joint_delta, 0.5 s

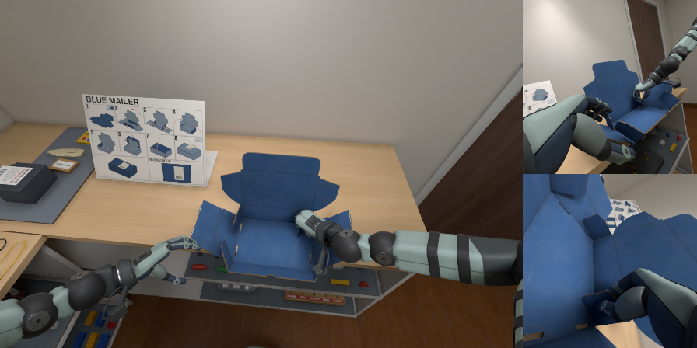R joints 81 43 60 112 -1 35 -110, 499 -76 865, 38 1 -92, 60 76 26, 0, tips 12 33 103, 17 42 105, 4 44 104, -10 46 102. L joints 83 97 45 131 -14 -16 -90, 328 203 942, 11 -73 -67, -87 26 -42, 66, tips 13 0 104, 17 -79 105, 4 -78 105, -10 -79 102. Torso joints 781. Base. Head 6 49. Camera 130 10 1512, 66 7 -75, 11 -99 0

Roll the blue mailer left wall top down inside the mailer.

R494499498495494494499500t514530483i498480489m500493497r500493497 L318340345399022478605501t500500500m500501500r500500500 B500500500
